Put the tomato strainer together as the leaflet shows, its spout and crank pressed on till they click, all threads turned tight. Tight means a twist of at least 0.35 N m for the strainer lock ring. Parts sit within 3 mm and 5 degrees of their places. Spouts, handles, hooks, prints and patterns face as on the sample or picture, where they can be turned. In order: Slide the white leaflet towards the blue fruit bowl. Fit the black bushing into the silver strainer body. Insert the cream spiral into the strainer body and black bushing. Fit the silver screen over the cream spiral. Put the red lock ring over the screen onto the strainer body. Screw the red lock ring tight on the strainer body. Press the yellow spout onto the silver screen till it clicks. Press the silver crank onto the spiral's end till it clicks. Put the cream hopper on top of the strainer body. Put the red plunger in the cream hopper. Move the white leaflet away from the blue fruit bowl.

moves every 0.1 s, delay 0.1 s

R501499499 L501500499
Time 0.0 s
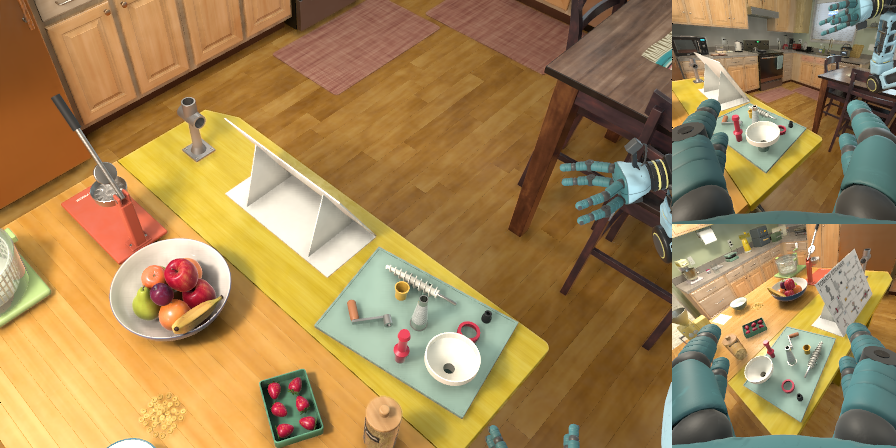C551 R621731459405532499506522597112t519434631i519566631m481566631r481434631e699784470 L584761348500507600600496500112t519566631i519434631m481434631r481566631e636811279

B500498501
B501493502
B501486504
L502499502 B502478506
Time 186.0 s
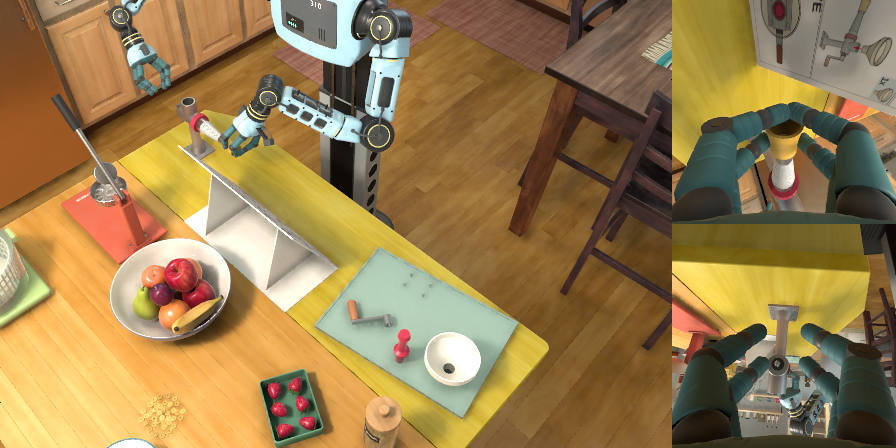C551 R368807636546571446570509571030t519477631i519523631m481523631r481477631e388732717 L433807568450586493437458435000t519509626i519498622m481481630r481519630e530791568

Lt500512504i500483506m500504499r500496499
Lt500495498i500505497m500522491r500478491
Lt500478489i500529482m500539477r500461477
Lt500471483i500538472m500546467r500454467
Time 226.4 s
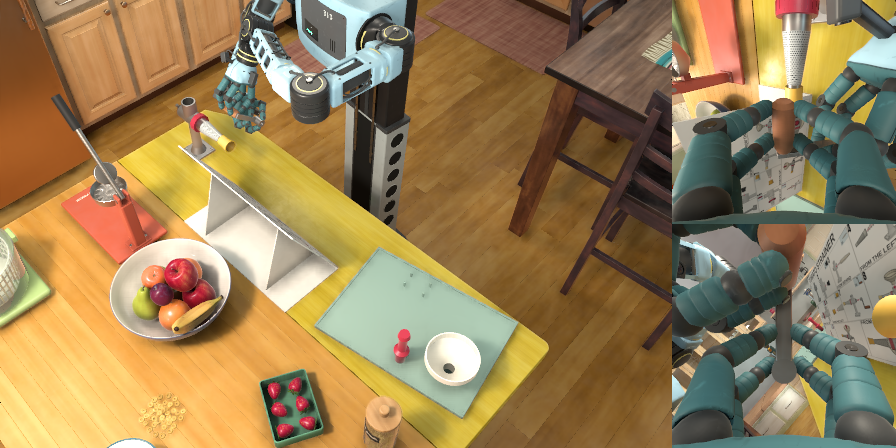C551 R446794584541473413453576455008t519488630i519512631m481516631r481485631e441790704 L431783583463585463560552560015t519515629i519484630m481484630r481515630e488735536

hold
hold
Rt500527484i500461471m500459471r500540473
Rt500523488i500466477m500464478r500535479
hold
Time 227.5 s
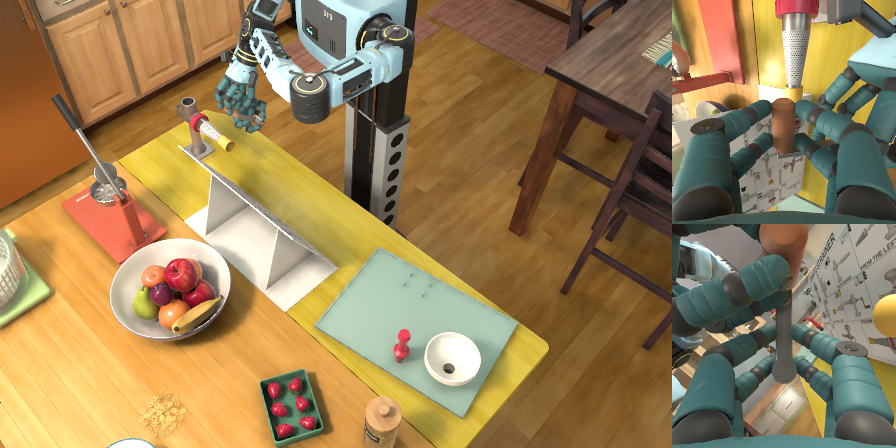C551 R446794585541473413454576455008t518488630i519512631m481516631r481484631e442791704 L431782583463585463561552560020t519517630i519481631m481482630r481518630e488735536

Rt500524487i500464476m500463476r500536478
Rt500523488i500465477m500464477r500535479 Lt500500499
Lt500501500i500498500m500498500r500502500
Lt500503502i500497501m500497501r500503501
Lt500504502m500497501r500503501
hold
Lr500502500
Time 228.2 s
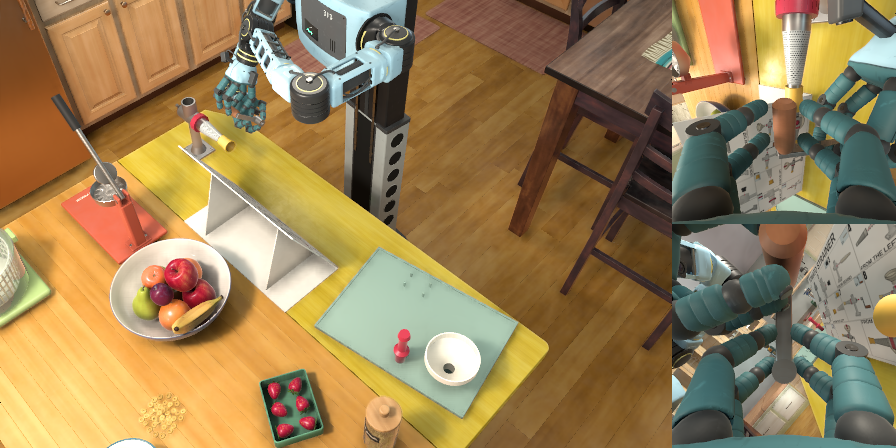C551 R446794585541473413454576455008t518488630i519512631m481516631r481484631e442791704 L431782583463585463561552560029t519523631i519477631m481477631r481523631e488735536

Lm500499500
Lt499501500m500499500
L502498501
L503496502
L506491504e499494500
L508485506500501500500e500484500
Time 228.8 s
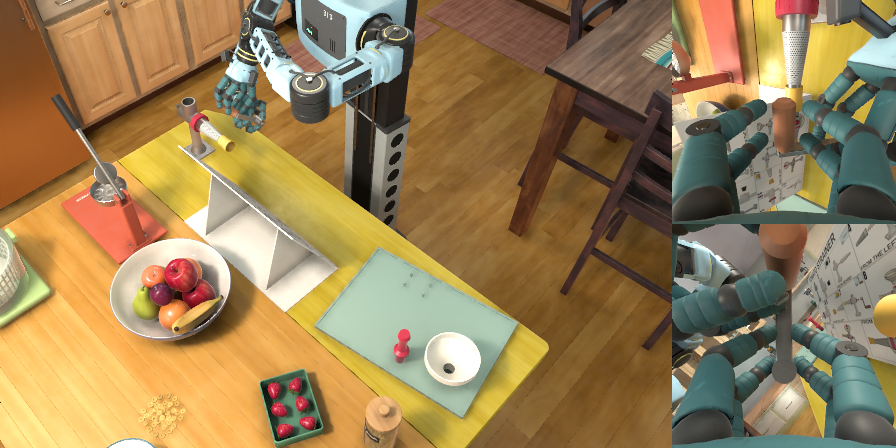C551 R446794585541473413454576455008t518488630i519512631m481516631r481484631e442791704 L431782584463585463561552560031t518524631i519477631m481476631r481524631e488735537

L509480504501504501500e504479497
R501500501 L509479499501508502500e511481490
R499499505503500497500 L505481487502515503500
R494498512506500494500 L499484474503522504500
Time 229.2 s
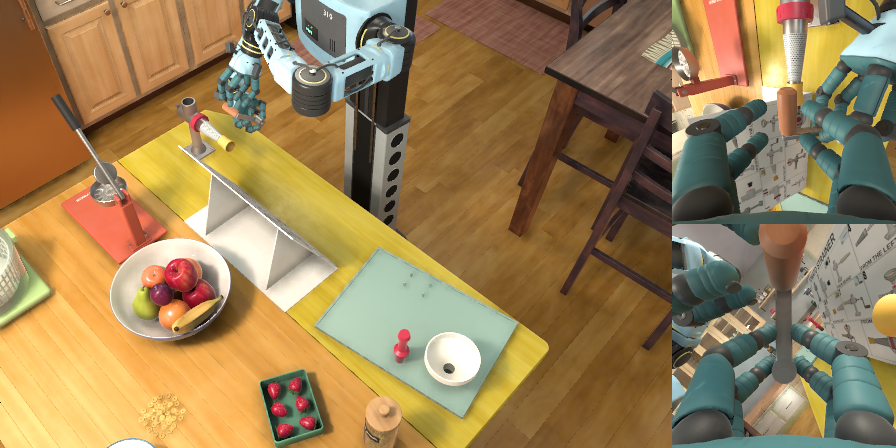C551 R446794585541473413454576455008t518488630i519512631m481516631r481484631e442791704 L434775584460585466564553557031t518524631i519477631m481476631r481524631e489729535

R488499522511500490500 L494490461504527504500
R482499533515500486500 L491497453504531505500e563517460
R477501542519501482500t501524487i499463474m499462475r499537477 L494511452504532506500
R473505547522501479500t501527484i500460469m500458470r499540472 L499526455503533507500
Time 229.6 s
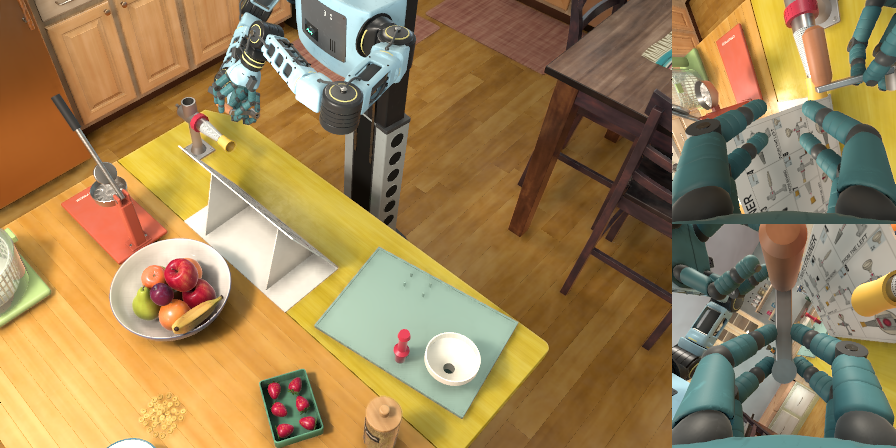C551 R441794594538481409465587467008t518488630i519512631m481516631r481484631e440785712 L431773571448584486577554536031t518524631i519477631m481476631r481524631e505730522

R471509549522501478500t501530481i500457464m500455465r500543467 L509541464503533507500
R470515549522500477500t500531480i500456462m500454463r500545465 L518552474503533506500
R469518546522500477500e478447517 L527556485504533506500
R466519542523500477500 L534556493504533506500
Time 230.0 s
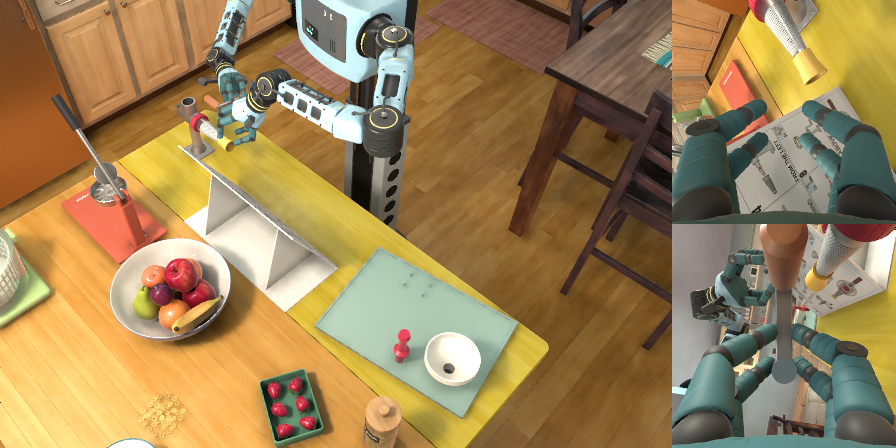C551 R432798609534494406487599489008t519488630i519512631m481515631r481485631e435767726 L432785561441580509581558510031t518524631i519477631m481476631r481524631e529740514

R462518535523501478500 L537551500504533506500
R459517529524501478500 L536547503504534506500
R456515523524501478500 L530544504504532506500
R453513519524501477500 L522544503504530506500
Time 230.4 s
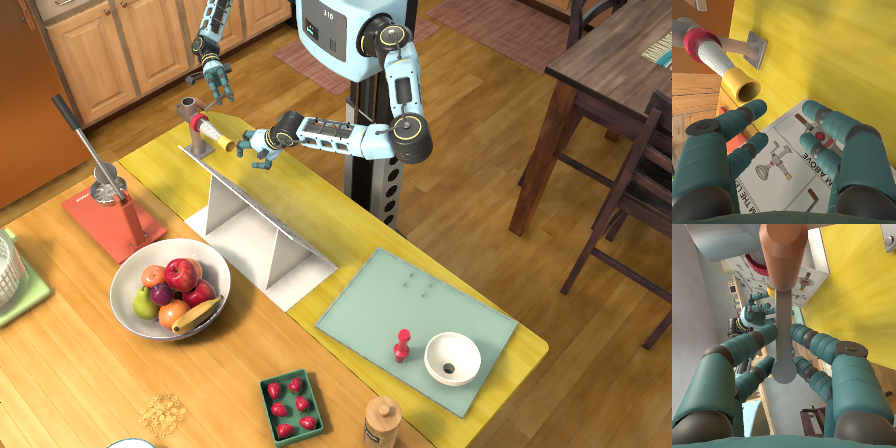C551 R417805623535513407518596521008t519488630i519512631m481515631r481485631e426751727 L446806560447575540573564478031t518524631i519477631m481476631r481524631e545746514

R452512516524501478500 L512542503503525505500
R452512515524501478500 L504538503502519504500
R454511512524501478500 L500530504501512502500
R458508508524501477500 L499521504500506501500
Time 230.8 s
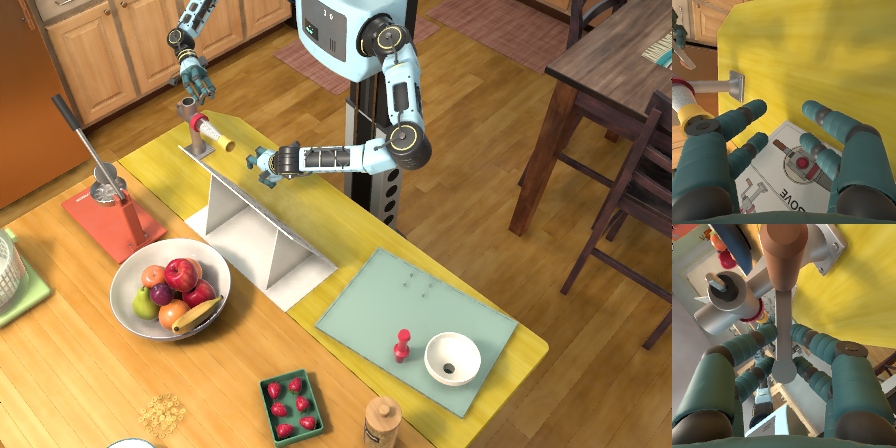C551 R400810629540529413543578546008t519488630i519512631m481515631r481485631e423751724 L450820561457570557561569461031t518524631i519477631m481476631r481524631e545753516

R463505502525501477500 L499511503
R468501495525501478500 L500505501
R472498488525501478500
R475497484524501478500
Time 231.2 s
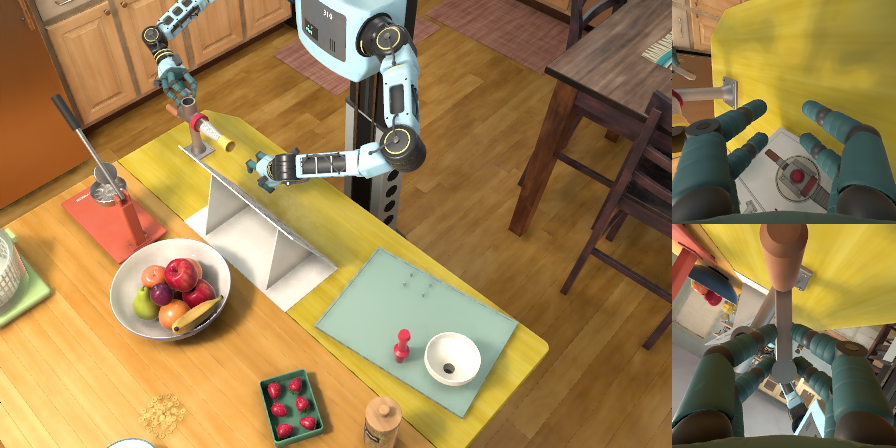C551 R387812630549540423562546563008t519488630i519512631m481515631r481485631e418760716 L449825562458570558559570459031t518524631i519477631m481476631r481524631e542757517

R478496483523501479500
R483495483521500481500
R489495484517500485500
R497496485511500490500
